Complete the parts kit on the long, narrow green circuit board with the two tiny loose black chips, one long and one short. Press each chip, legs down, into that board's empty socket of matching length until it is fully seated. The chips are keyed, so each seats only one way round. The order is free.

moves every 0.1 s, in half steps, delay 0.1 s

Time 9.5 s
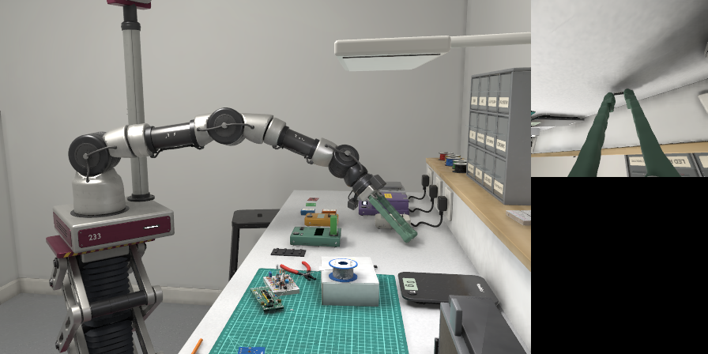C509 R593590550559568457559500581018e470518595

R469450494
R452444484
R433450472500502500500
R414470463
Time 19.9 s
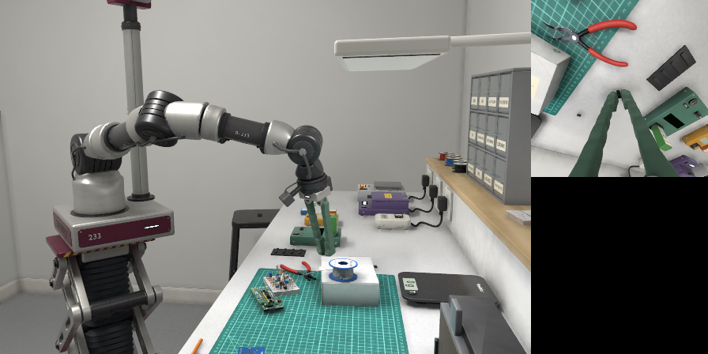C509 R535589521520596518435499576006e437508532

R487432489498542509500
R477430477497556511500e515492517
R467438463497566513500
R459456447497570511500
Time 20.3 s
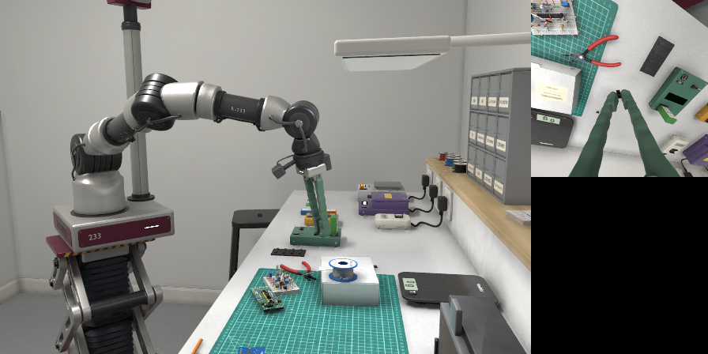C509 R531575516519598510465497594006e434498535

R455472442496570507500
R450486437495570505500
R448494435495570505500
R449498433494570502500
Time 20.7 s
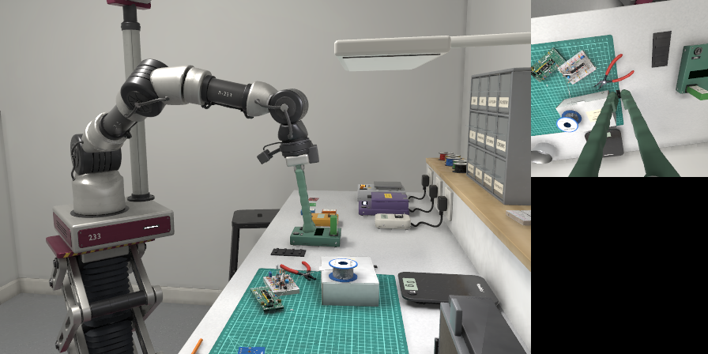C509 R522570502515599499517499598006e430490535

R449500435492570500500
R449496435491572498500
R452498436493570496500e507528486
R449500435492570494500e506530482
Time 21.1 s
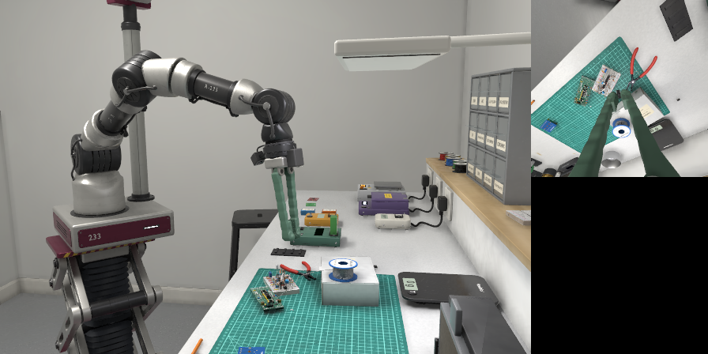C509 R511570485512598485570502571006e424484535

R447506433490568492500
R453516442492558492500
R459530449492548492500
R469536463495532495500
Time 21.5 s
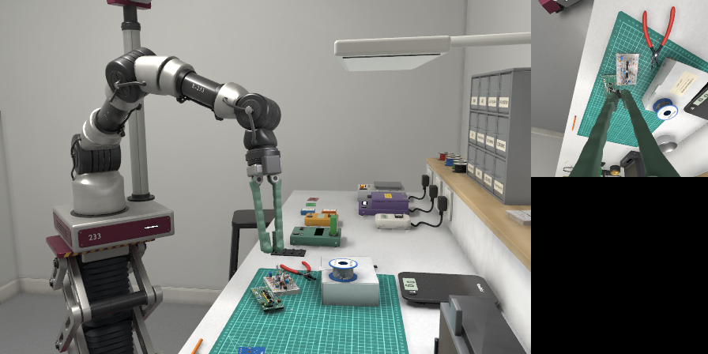C509 R501575471508597475594500533006e422483534

R483532482497516497500
R493522496
R494512500
R496506501
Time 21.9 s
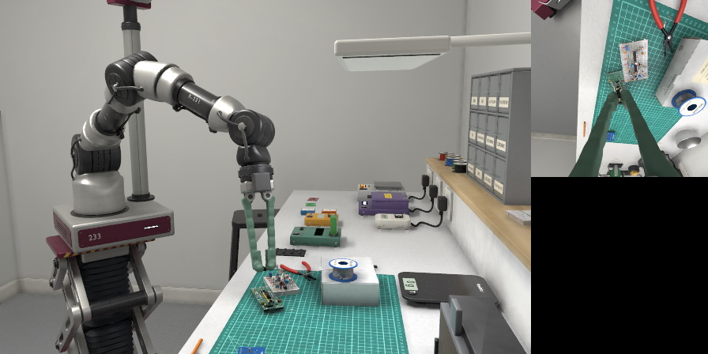C509 R499580468508596474596499527006e422485533

hold
hold
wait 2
R499512502
R500524500
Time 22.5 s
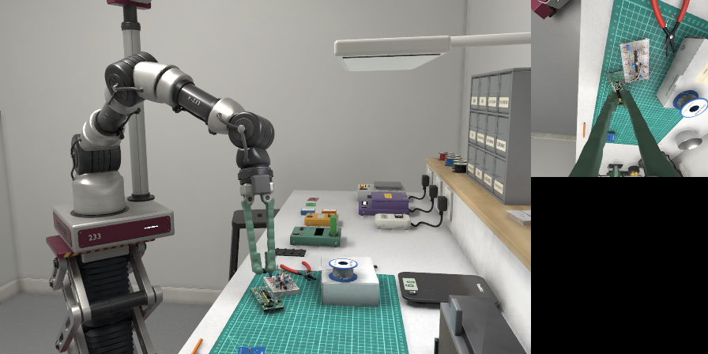C509 R499581468508596474596499527006e422485533

R500530500
R499524502498498501500
R497516503
R499510504
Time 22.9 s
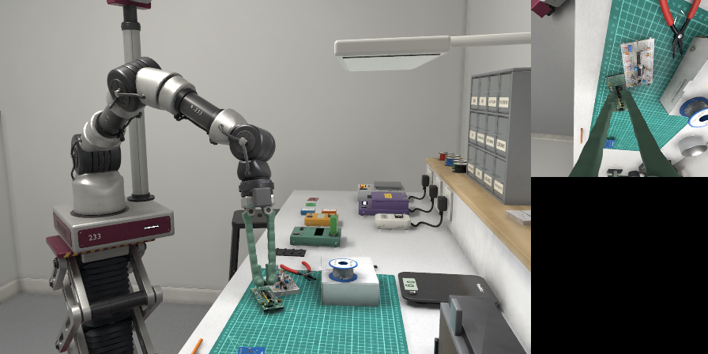C509 R499587468508596473596500527006e423488532

R499506504
R499502502
hold
R497498503
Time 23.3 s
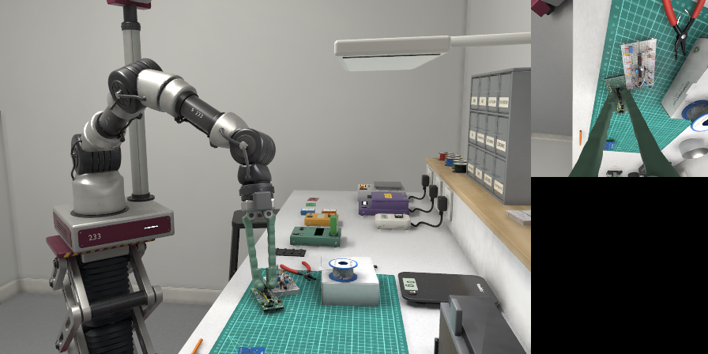C509 R499589467508596473596500528006e424489532

hold
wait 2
R499500504
hold
R497500503
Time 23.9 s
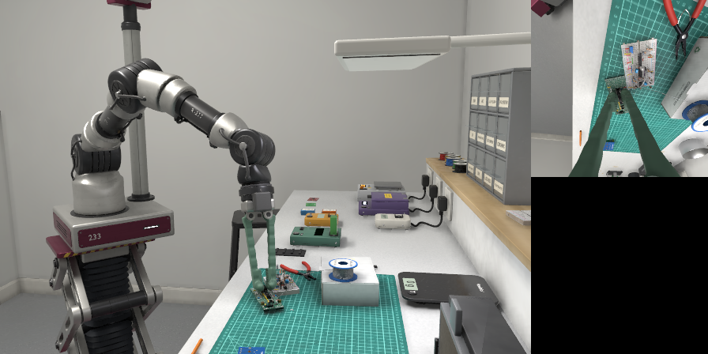C509 R499589468508596473596500528006e424489532

R496500501
R498500501
R499500502
R499500504500500500500
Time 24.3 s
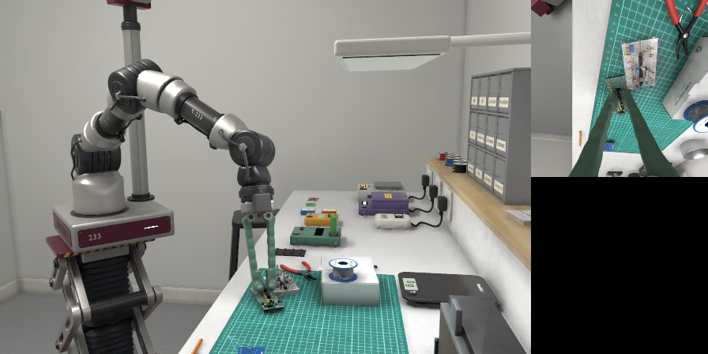C509 R499590467508596473596500528006e424489532

R499500504
hold
hold
R497498503
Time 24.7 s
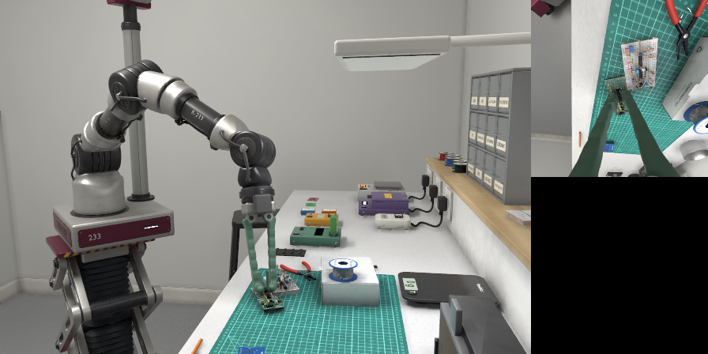C509 R499590467508596473596500527006e424490532

hold
hold
hold
R499498504500500500505
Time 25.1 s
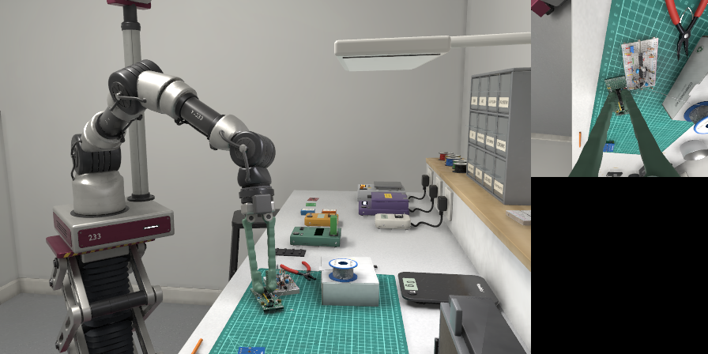C509 R499590467508596473596500527006e424490531

hold
hold
R497498503
R497496503
R497490503
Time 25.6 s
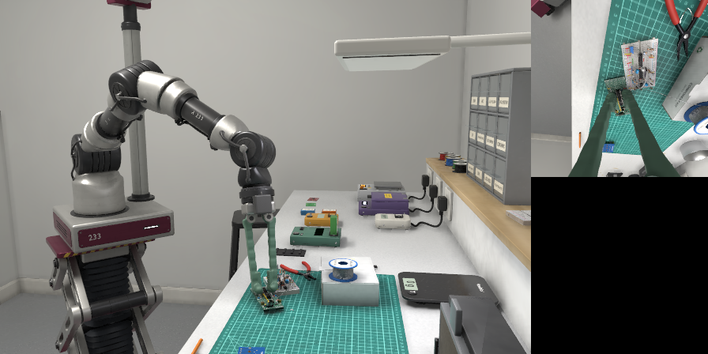C509 R499590467508596474596500527011e424490531

R499488502
R499488502
hold
R497496505
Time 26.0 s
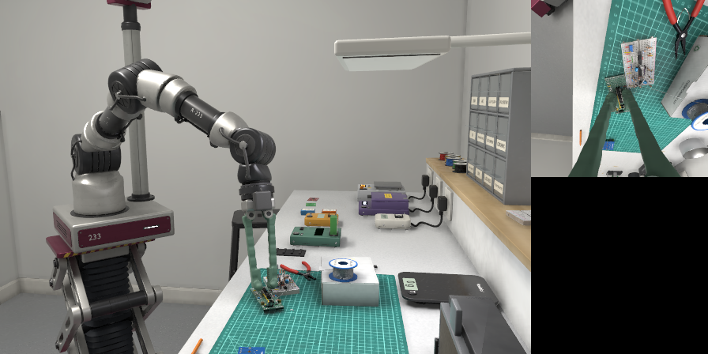C509 R499588467508596474596500527011e424489532

hold
hold
hold
R499498502500500500489
hold
